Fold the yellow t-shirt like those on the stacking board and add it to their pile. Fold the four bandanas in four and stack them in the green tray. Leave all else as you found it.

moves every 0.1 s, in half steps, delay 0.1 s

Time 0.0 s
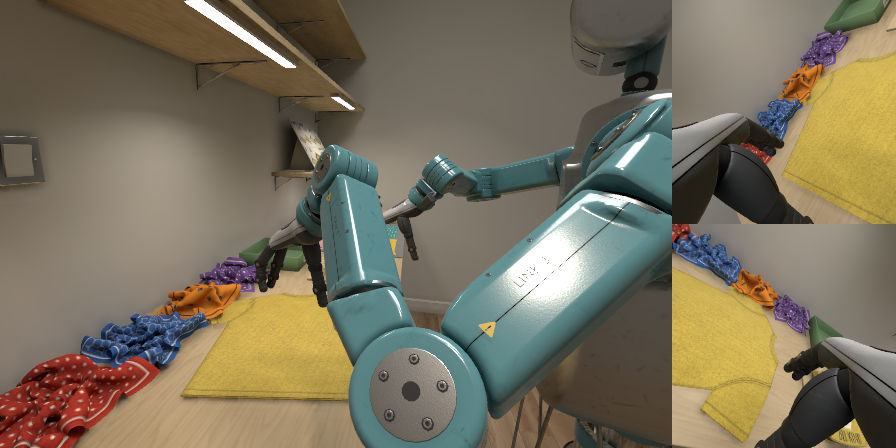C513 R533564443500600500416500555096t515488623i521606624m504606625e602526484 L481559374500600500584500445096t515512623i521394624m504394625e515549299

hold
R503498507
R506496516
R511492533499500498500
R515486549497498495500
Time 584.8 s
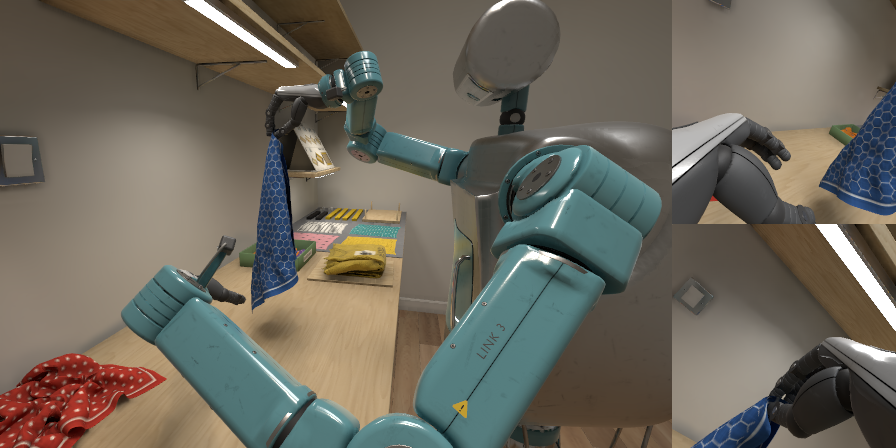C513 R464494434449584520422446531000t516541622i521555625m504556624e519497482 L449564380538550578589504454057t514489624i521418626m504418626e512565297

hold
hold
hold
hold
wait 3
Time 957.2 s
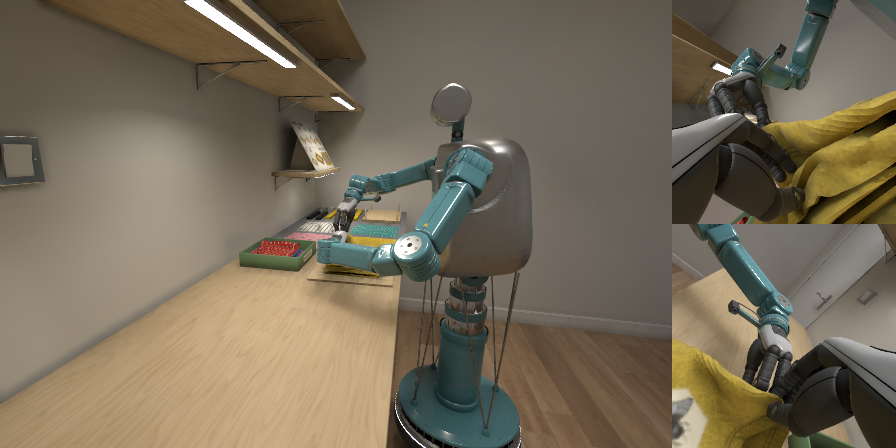C513 R505576537488597480449476417000t516541623i521556624m504556624e554541632 L504591529510572569489569429020t515471624i521437625m504437625e546564434

L498492491t500504500
L498492491t500501500
L498492491498500500500t500496500e496486491
L498494491t500494500
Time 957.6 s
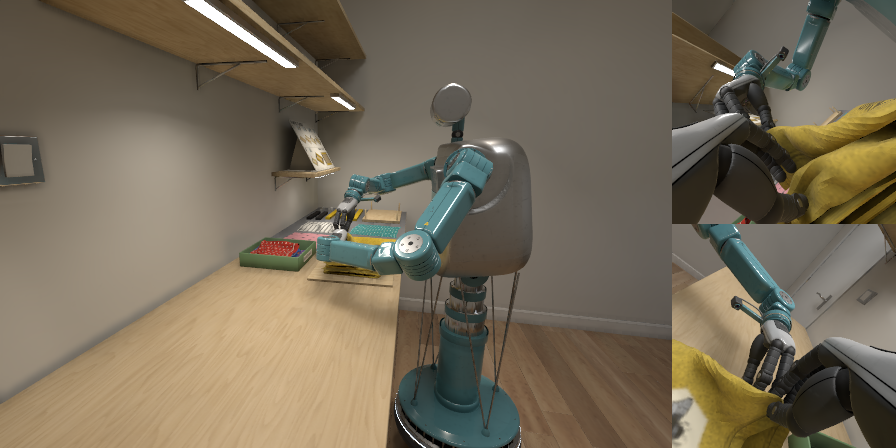C513 R505576537488597480449476417000t516541623i521556624m504556624e554541632 L504590527510573568490569428025t515476624i521436625m504437625e546562432

L498496491498500500500
L498496489
L496496489498500501500
L498498491
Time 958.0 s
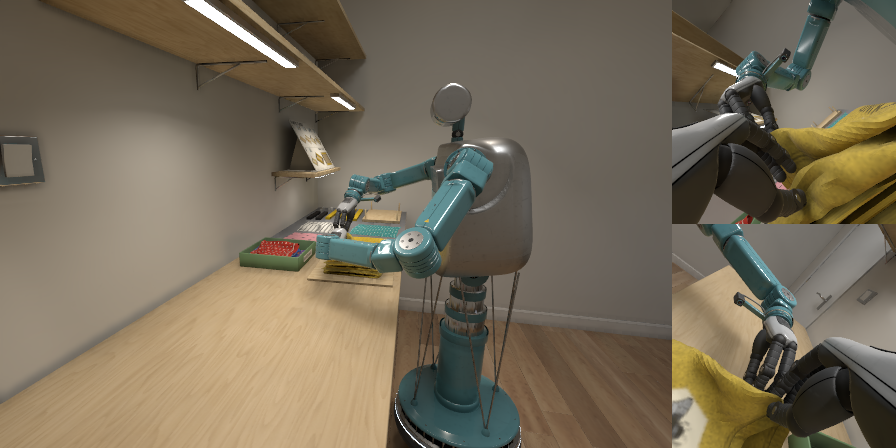C513 R505576537488597480449476417000t516541623i521556624m504556624e554541632 L503588525510574567490568427020t515471624i521436625m504437625e546560431

L499498494
L499500496
hold
hold
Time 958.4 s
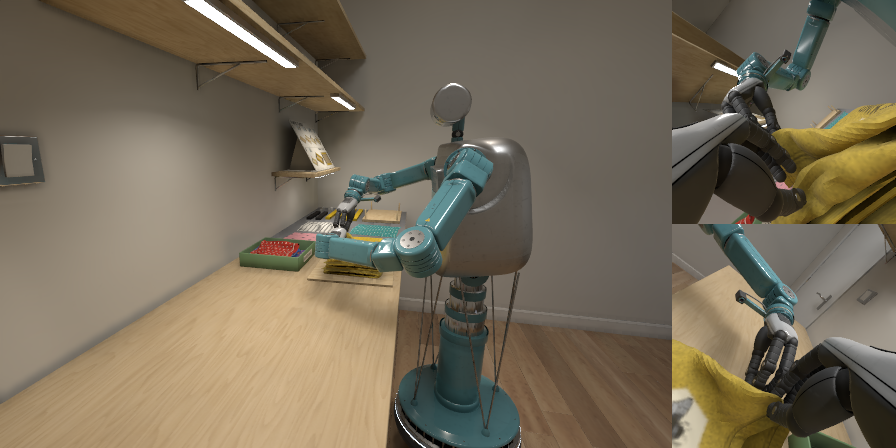C513 R505576537488597480449476417000t516541623i521556624m504556624e554541632 L503588524510574566489567427019t515470624i521436625m504437625e546559430

L501498496498498500500t500501500i500498500m500498500
L500494492t500506500i500494500m500494500
L498490483498498500500i500494500m500494500
R500500500502502500500 L497488479496496501500
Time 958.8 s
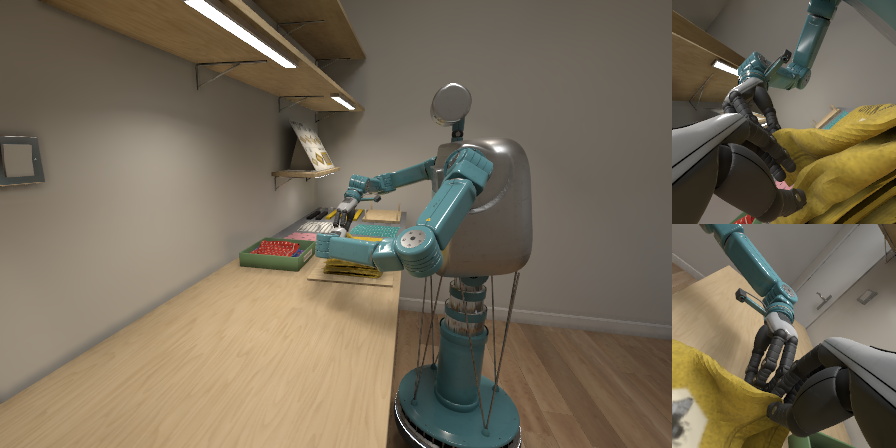C513 R505576537488597480449476417000t516541623i521556624m504556624e554541632 L503588523509575566490566426023t515472624i521434625m504434625e546559429

R499500498 L498484473496496501500
R499500496500502500500 L497482469496494501500
R497502497500504500500 L498482467494494501500
R497504497502504500500 L500482467494494501500t500503500i500498500m500497500
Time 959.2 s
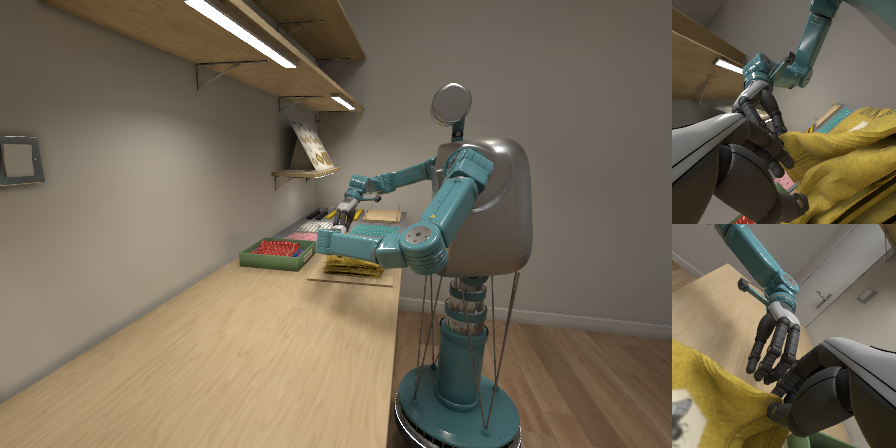C513 R505576537488597480448477418000t516541623i521556624m504556624e553541632 L502585517507577564492564424031t515476624i521430625m504430625e548555424

R495504495505506497500 L499482469494494501500t500505500i500495500m500495500
R494504492507510496500 L499484471494494501500t500505500m500495500
R491506487508514494500 L500486473494494499500
R491508486508516492500 L502488474496494499500
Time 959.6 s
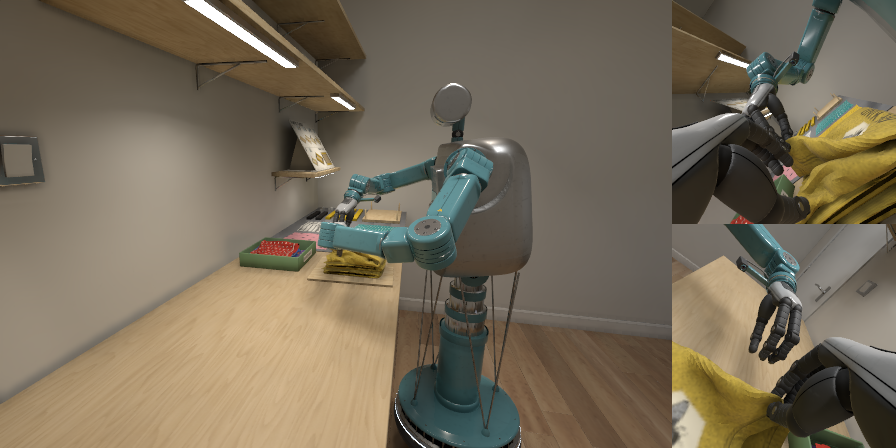C513 R504577536488598484444480420000t516541623i521556624m504556624e552541629 L502581511503580560495560420039t515480624i521426626m504426625e551550419

R489510485510516492500 L502490476496494499500
R487512485510516494500 L500490475496494501500
R486514482510516494500 L501490478496494501500e509472480
R486516482510516492500 L501490478496494501500t500502500i500497500m500498500
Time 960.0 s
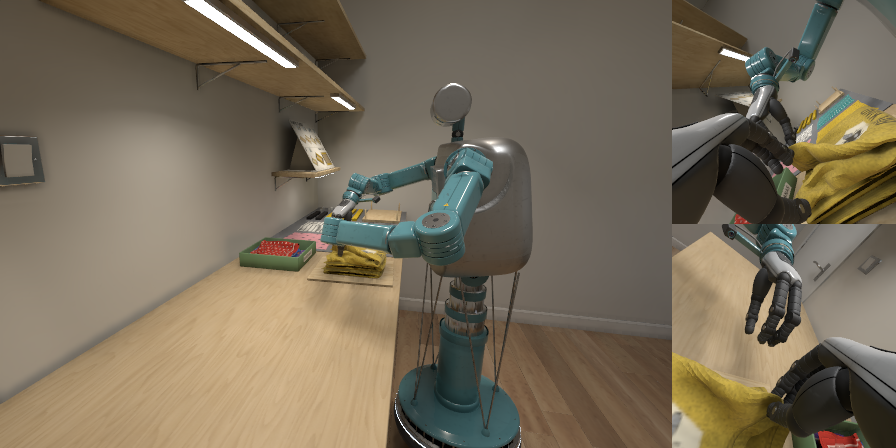C513 R501579533492599491434488426000t516541623i521556624m504556624e548541623 L502579505501582558499558418041t515481624i521425626m504425625e554546414

R486516482508516492500 L501490480494494501500t500503500m500497500
R487518485506516491500 L501490480494496499500m500498500
R487522485506518493500 L502490482494496499500
R487524485506516493500 L502490484494494501500
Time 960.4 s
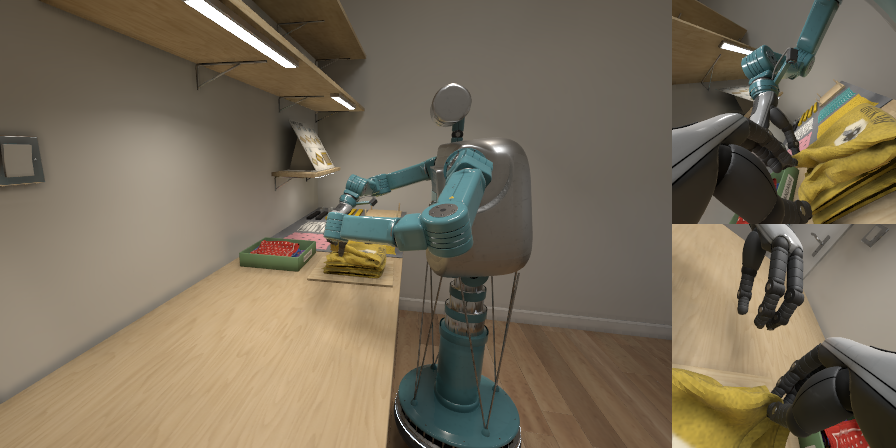C513 R499583530498600498426497433000t516541623i521556624m504556624e545541615 L502577501499584554502554416046t515483624i521423626m504422625e555541411

R489522487506514493500 L501492486494494501500
R490520489505512495500 L501494488
R492516492505510497500 L500496492496498499500
R493510494503506497500 L499498496
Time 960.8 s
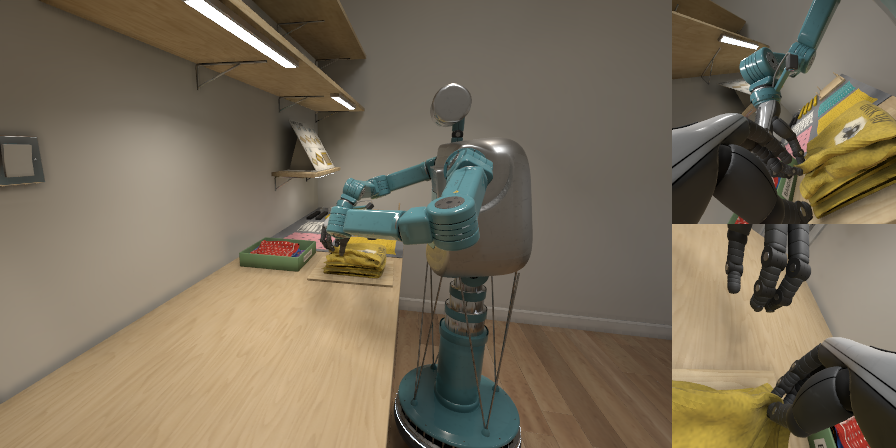C513 R496587527503600502419503442000t516541623i521556624m504556624e543542608 L503575498497586551505551414047t515484624i521422626m504422625e557537409

L500498498
R500502500
R500500500
hold
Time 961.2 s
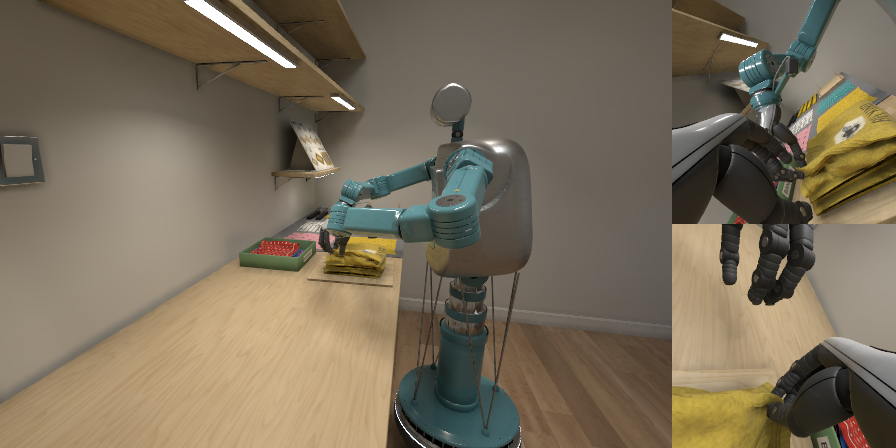C513 R496589527504600503417505444000t515541623i521556624m504556624e543543606 L503575497497587550506550414047t515484624i521422626m504422625e557536408

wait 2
R500502500500502500500
R499504498
R497508495500502498500
R497510495503502497500
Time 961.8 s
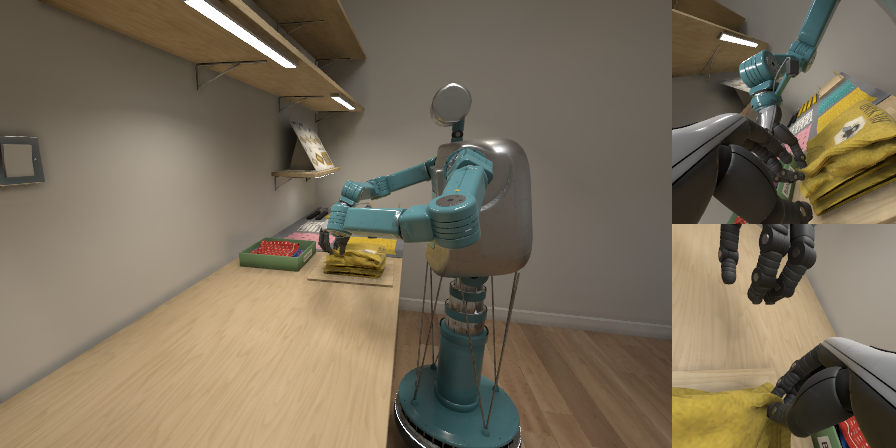C513 R495589527504600503417505445000t515541623i521556624m504556624e543543606 L503575497497587550506550414047t515484624i521422626m504422625e557536408

R497512495503502497500
R497510495
R497508495500502498500
R499506498
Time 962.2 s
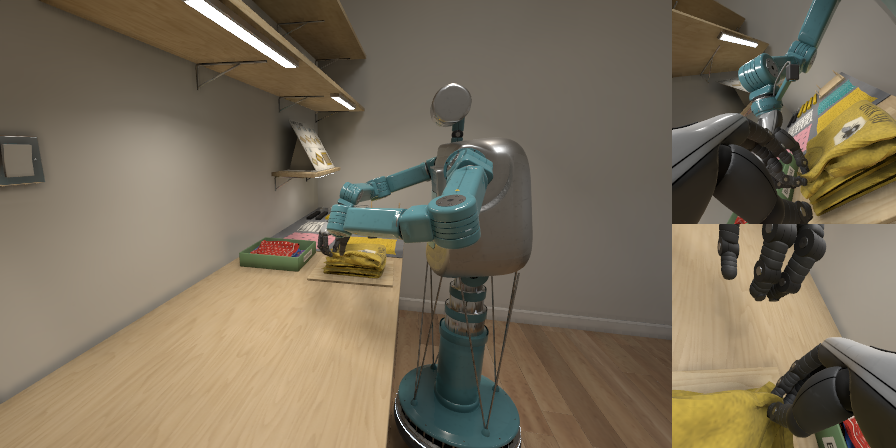C513 R495591526506600504416508446000t515541623i521556624m504556624e543543604 L503575497497587550506550414047t515484624i521422626m504422625e557536408

R499504498
hold
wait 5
R498498500t501505498i500496499m500499500
R494496499t500497500i500503500m500504501
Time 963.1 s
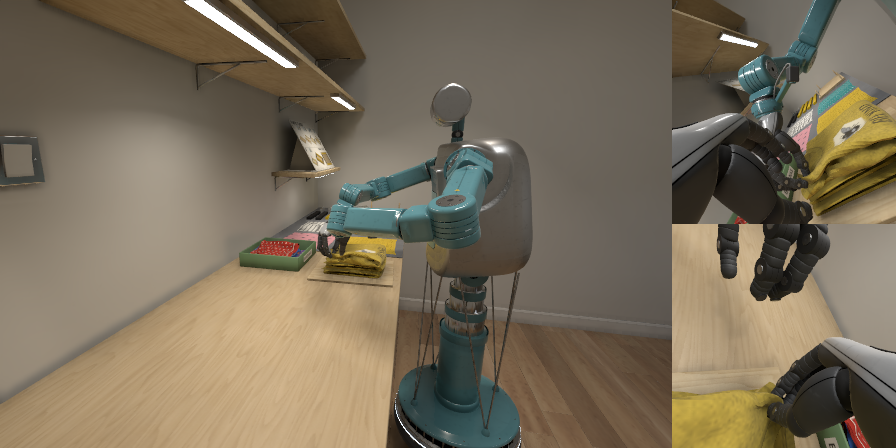C513 R495592525507600505416508446000t515541623i521556624m504556624e543543603 L503575497497587550506550414047t515484624i521422626m504422625e557536408

R493494496t500493501i500504501
R493494494t500487501i500511501m500510501
R493492494t500483502i500512501m500510501e496486493
R493490496t500490500i500509500
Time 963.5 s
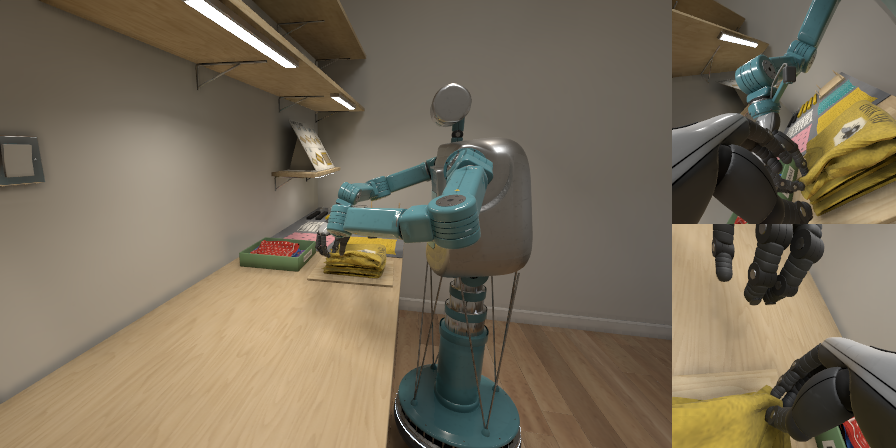C513 R494591525507600505416508446012t515534624i521560625m504561625e542543602 L503575497497587550506550414047t515484624i521422626m504422625e557536408

R493490496t500498500i500501500m500501500
R495490497t500499500i500502500m500502500
R495488497
R497486497
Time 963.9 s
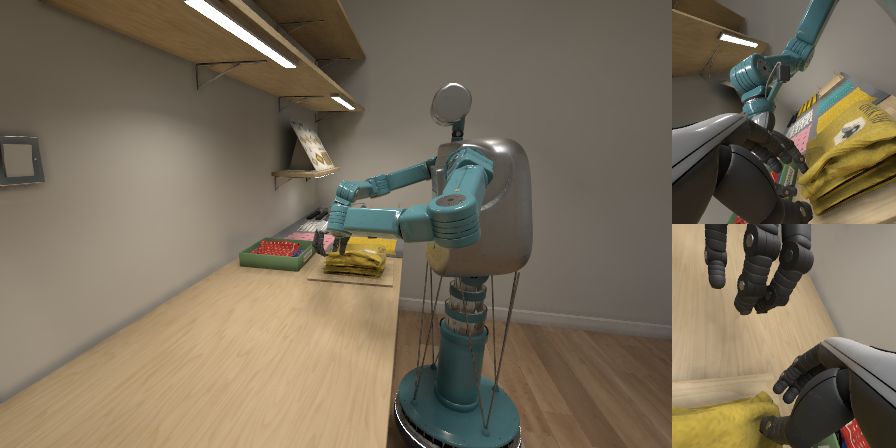C513 R492589524507600505416508446027t515525624i521568625m504568625e542540600 L503575497497587550506550414047t515484624i521422626m504422625e557536408

R498486500t500498500i500502500m500502500
R498488500t500498500i500502500m500503500
R500488500t500498500
R502488500500502502500
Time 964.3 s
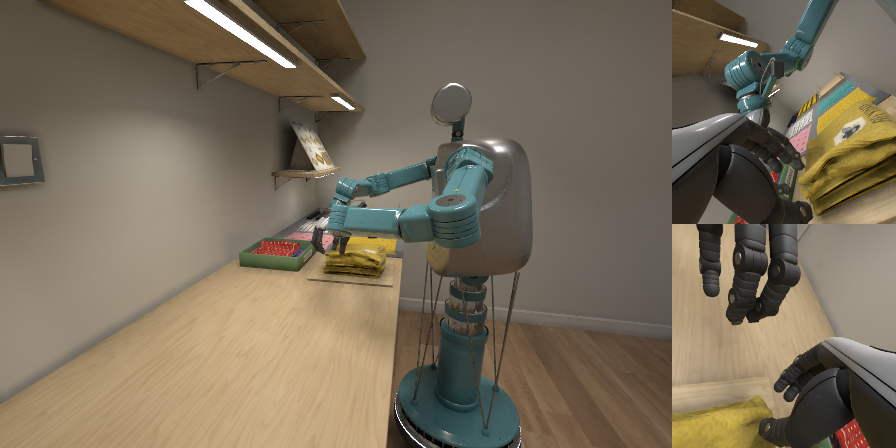C513 R492586523507600505416508446033t515523624i521571625m504571625e541539600 L503575497497587550506550414047t515484624i521422626m504422625e557536408

R502486500
R501486502500502502500
R501486502498502501500
R501488504
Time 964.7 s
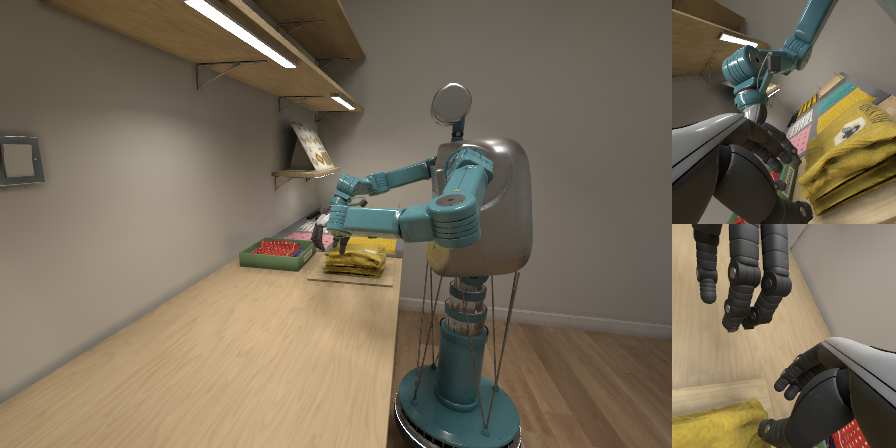C513 R492583523506600504415507447035t515522624i521572625m504572626e541538601 L503575497497587550506550414047t515484624i521422626m504422625e557536408

R501488504500502502500
R503490503
R503490503500502500500
hold
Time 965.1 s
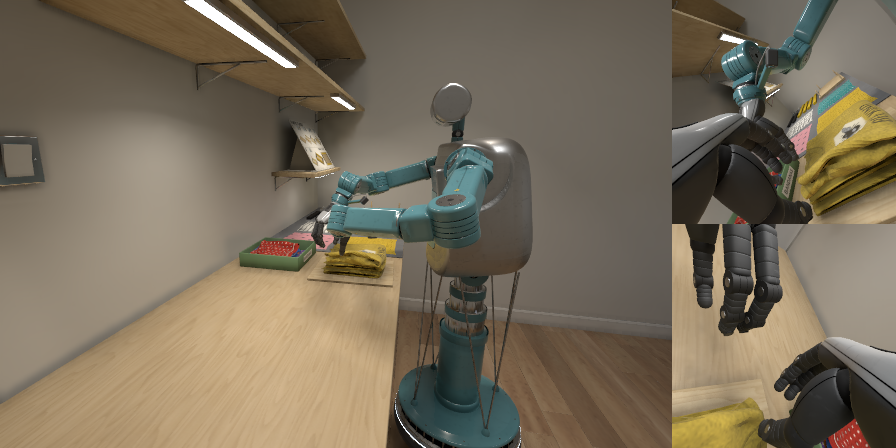C513 R492581524505600503415506448035t515522624i521572625m504572626e541537602 L503575497497587550506550414047t515484624i521422626m504422625e557536408

R501496502
hold
hold
hold
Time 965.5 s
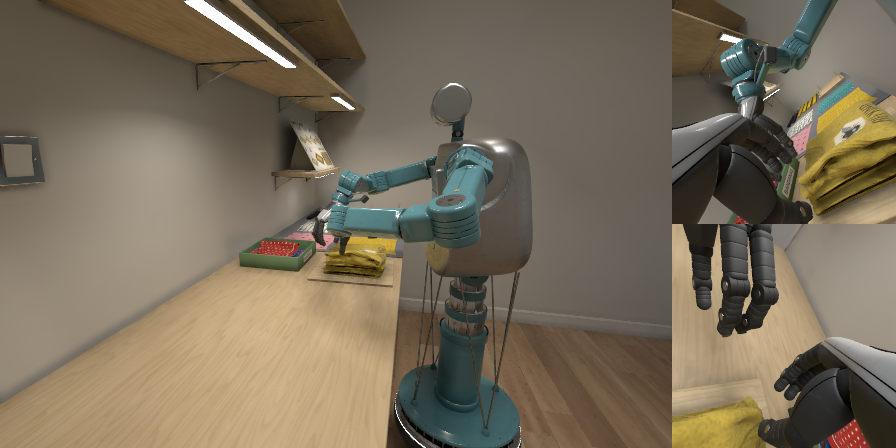C513 R493580525505600503414506449035t515522624i521572625m504572626e541537602 L503575497497587550506550414047t515484624i521422626m504422625e557536408

R501496504498502501500t500495500i500505500m500505500 L500496500498496500500t500505500i500495500m500495500
R504490509498504501500t500489500i500511500m500510500 L500492500496492499500t500508500i500492500m500492500
R508480516498506501500m500510500 L501484502492488498500
R511474521498510501500 L501480504491482496500
R514468528498512501500t500497500 L501474504489478495500
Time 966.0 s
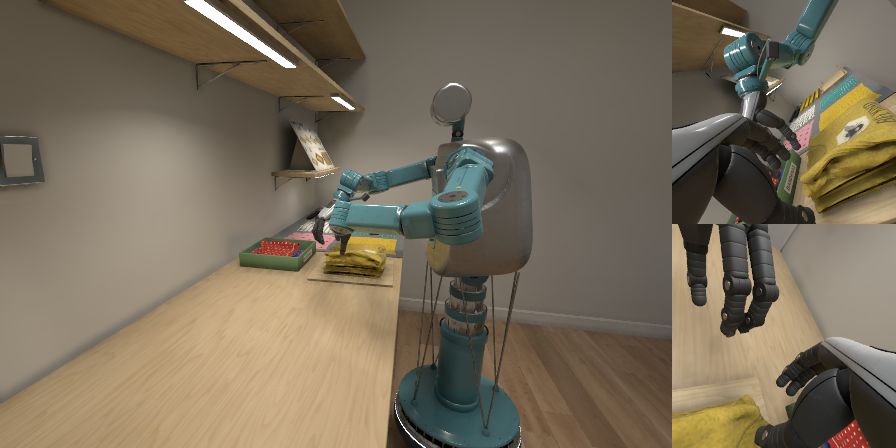C513 R493578526504600502413504451052t515514624i521581626m504581626e541537605 L503573497495588547511547413060t514490624i521416626m504416625e558533407

R515464532496514501500 L501472506487474495500
R514462534496514501500 L501470506487472493500
R516462535496516501500 L500470508487472493500
R516464535496516501500 L500470510487474493500
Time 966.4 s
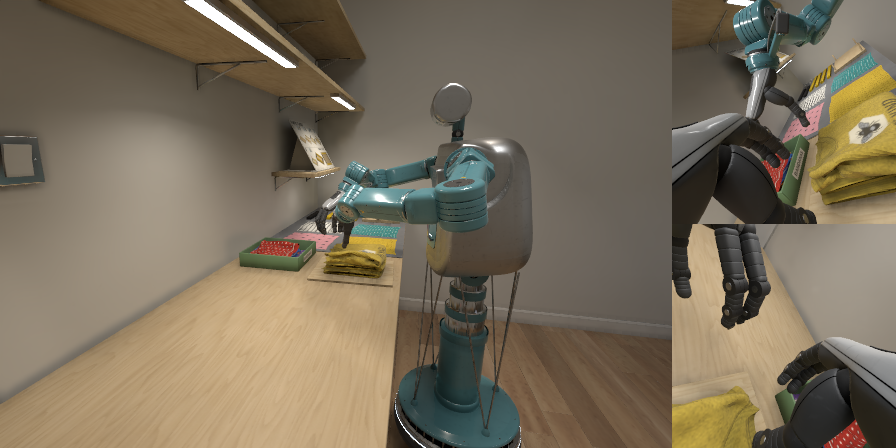C513 R496571533503600498409502460057t515511624i521583625m504583626e542535611 L503568498491592538528539412062t515492624i521415626m504415625e559527405

R516466535496514501500e507484532 L502470511487472493500
R516468535498514501500 L502472511487472493500
R518470535498516500500t500498500i500503500m500502500 L500474510490472491500t501502500i500498500m500498500
R516470537499516498500t500492500i500508500m500508500 L497474512491472487500t501505500i500495500m500495500
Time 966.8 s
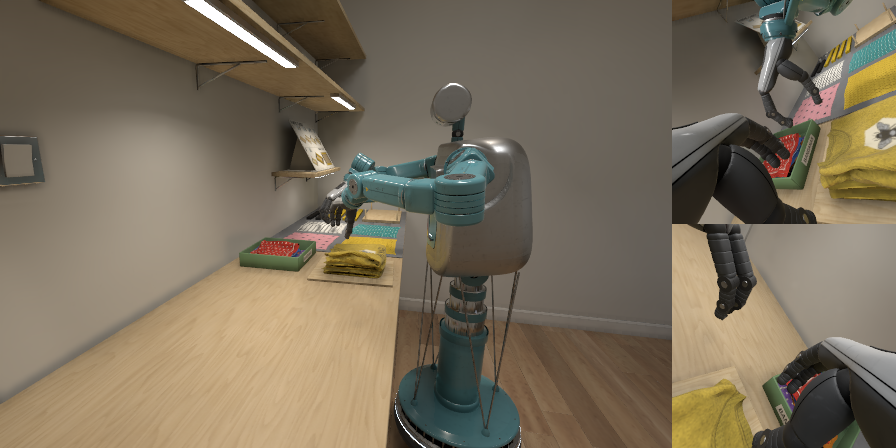C513 R500563540501600495405500470057t515511624i521583625m504583626e544533618 L503562499489596527546529416062t515492624i521415626m504415625e558525406

R516470537497516495500 L497474514493472486500m500495500
R516472537497514495500 L498474516493472486500
R518474537499514496500 L500476516495472486500t500502500
R518474535499516496500 L500476518495472488500
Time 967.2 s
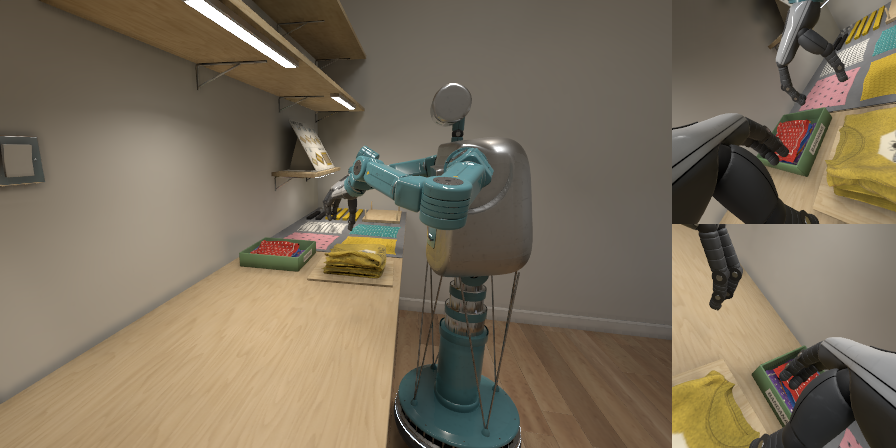C513 R503557547503600493402501481072t515504625i521590625m504590626e545531623 L502557502494598519565519426071t515496624i521410626m504410625e551527409

R516474537499516496500 L500476518493472488500
R516476537499516496500 L501476521493472486500
R517476539499516496500 L500478525493472486500
R518476537499514496500 L500478525493472486500
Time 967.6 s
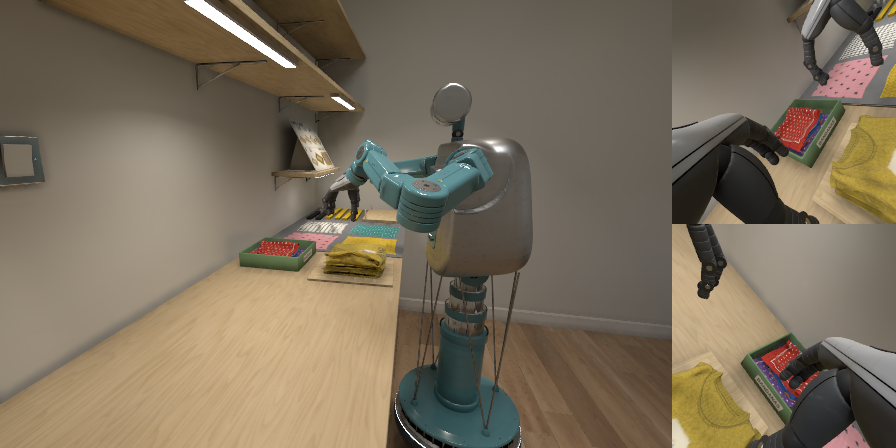C513 R507552555505600491400504492073t515503624i521590625m504591626e547528628 L503552505499599514580509440073t515497624i521410626m504410625e541530417

R518476537497514495500e512480526 L500478527493472486500
R518480537497516495500e513470530 L502480527493472488500
R519480540499516496500e517464533 L502480527493474488500
R516484535499514496500e516472528 L500482525495476488500
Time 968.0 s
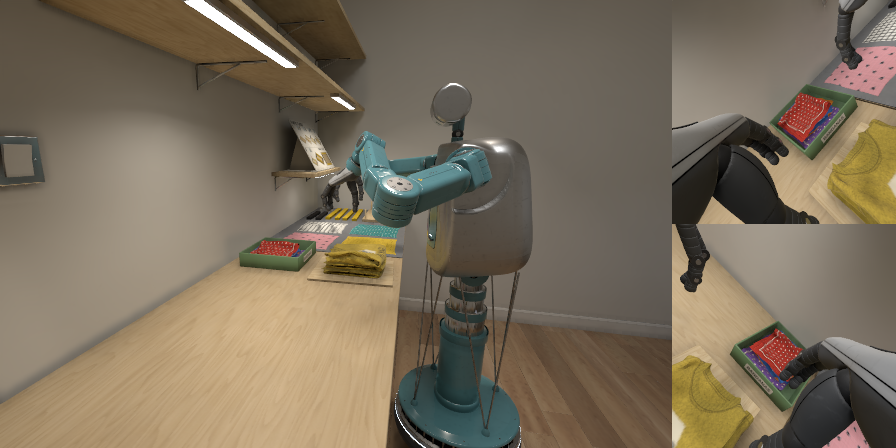C513 R511547563506599489400507503073t515503624i521590625m504591626e550524634 L503547511506599510591499458073t515497624i521410626m504410625e530529429

R514486528499510496500e515474524 L501486523496480491500e469480544
R509492521499508496500e512476519 L500492516496484493500e479480530
R507494514e511478515 L500494510497490495500e488480518
R504496507500502500500 L501496504e496488507
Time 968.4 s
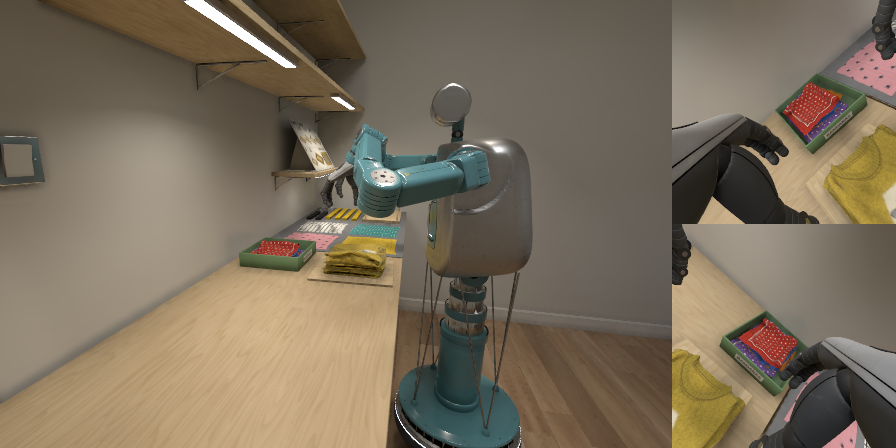C513 R514544569508599487401510511073t515503624i521590625m504591626e553519639 L503544515512599508596491472073t515497624i521410626m504410625e523526438

R501498502500502500500
L500500500500500500500
hold
hold
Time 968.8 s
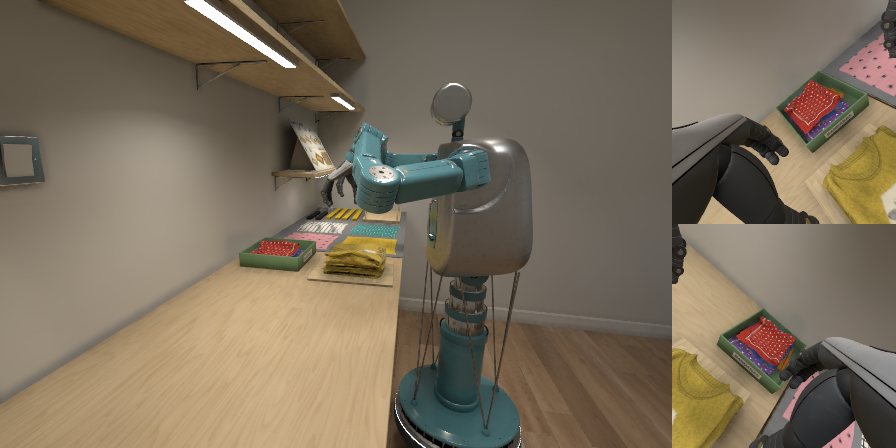C513 R514544570508599487401510513073t515503624i521590625m504591626e554517640 L504544516513599508596490474073t515497624i521410626m504410625e522524439

L505512505t500493500i500505500m500506500
L512528511501500502500t500488500i500511500m500511500
L518550519503498505500t500496500i500502500m500501500
L522564522503498507500t500492500i500504500m500502500
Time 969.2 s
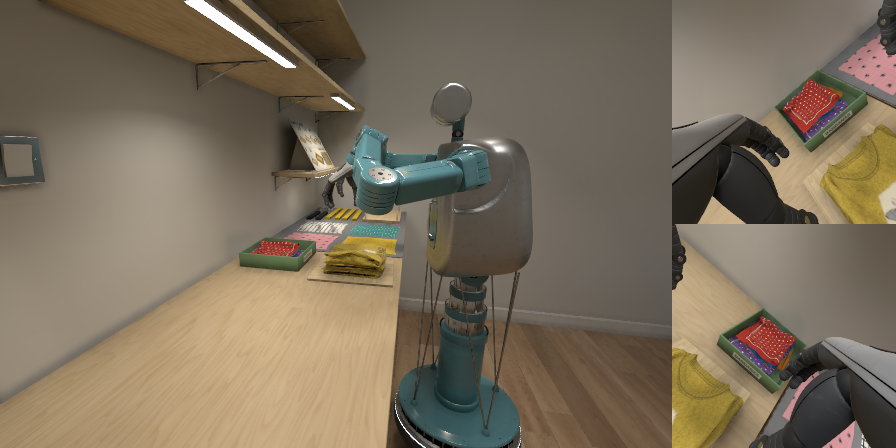C513 R514544570508599487401510513073t515503624i521590625m504591626e554517640 L504546517512599508596490474063t515492624i521415626m504415625e522526439

L522572522503500507500t500497500i500503500m500504500
L520576521501500506500t500498500i500503500m500503500
L517578516500498508500t500494499i500506499m500504499
L514578511502498509500t499500500i500501500m500501500
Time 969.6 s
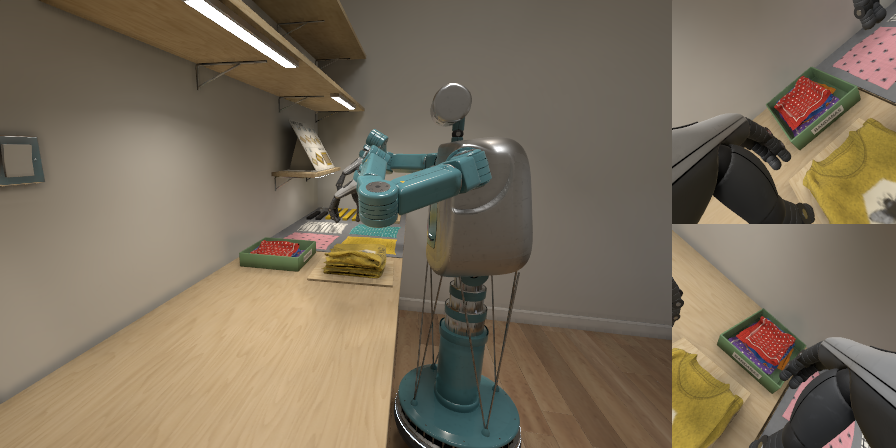C513 R514544570508599487401510513073t515503624i521590625m504591626e554517640 L509561521508599509597495475053t515486624i521419626m504419625e523534441

L511578507t500495500i500504500m500503500e518540492
L505576503501500502500t500502500i500499500m500501500e519534490
L501562502e516528492
L502544500e514520495
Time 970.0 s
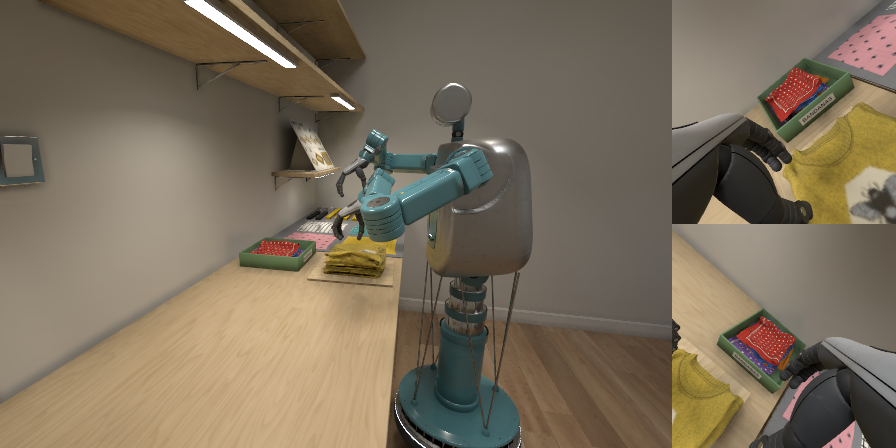C513 R514544570508599487401510513073t515503624i521590625m504591626e554517640 L511577523504599510597499475047t515483624i521422625m504421625e527543440

L500524500e507510497
hold
hold
hold
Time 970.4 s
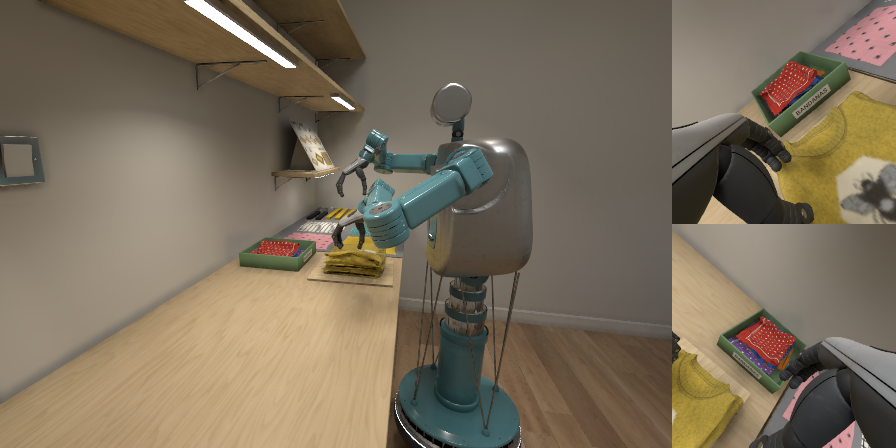C513 R514544570508599487401510513073t515503624i521590625m504591626e554517640 L511583523503599510597499475050t515486624i521421625m504421625e529546439

hold
L500504498
L500510500
L500512500
L500512500
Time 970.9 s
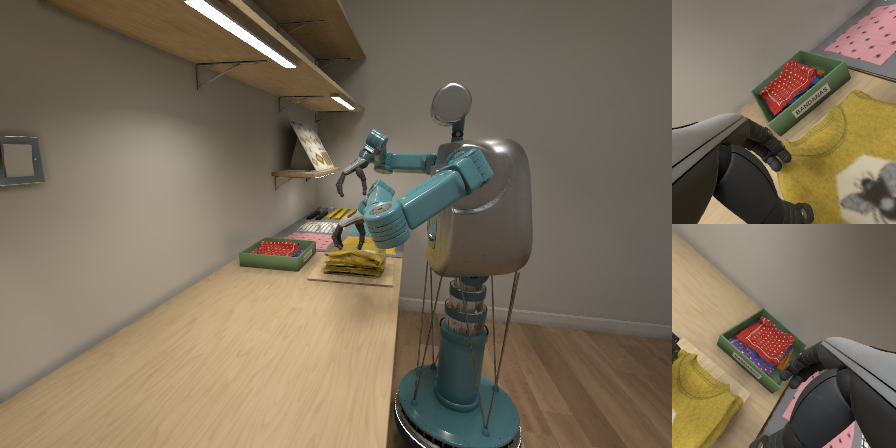C513 R514544570508599487401510513073t515503624i521590625m504591626e554517640 L511584523503599510597499475050t515486624i521421625m504421625e529546439

L502512500
L502512500
L500512500
L500512500
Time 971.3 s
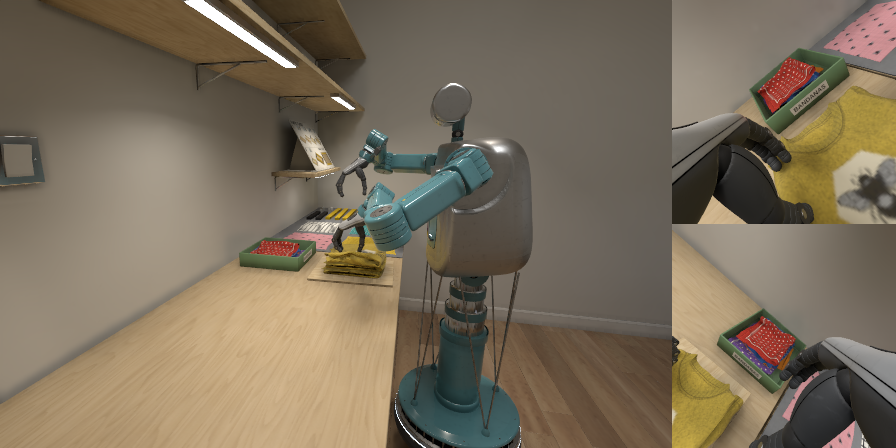C513 R514544570508599487401510513073t515503624i521590625m504591626e554517640 L511586523503599510597499475050t515486624i521421625m504421625e530547439

L500512500
L500512500
L500512500
L500512500
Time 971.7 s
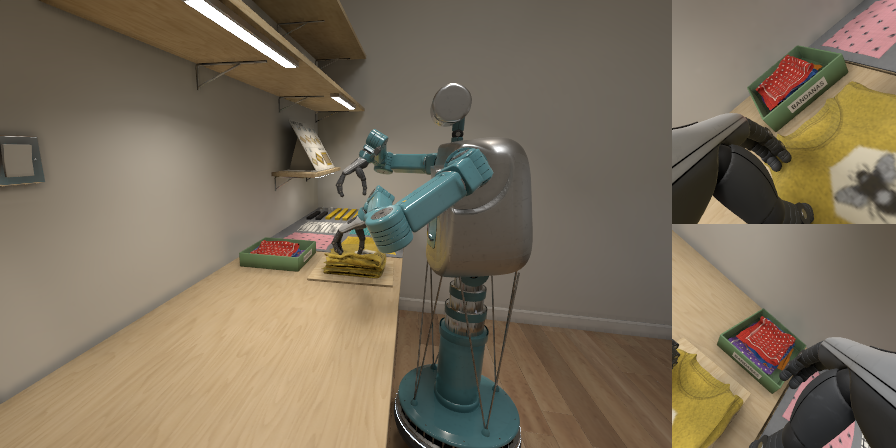C513 R514544570508599487401510513073t515503624i521590625m504591626e554517640 L511589523503599510597499475050t515486624i521421625m504421625e530548439

L500512500
L500512500
L500512500
L500512500
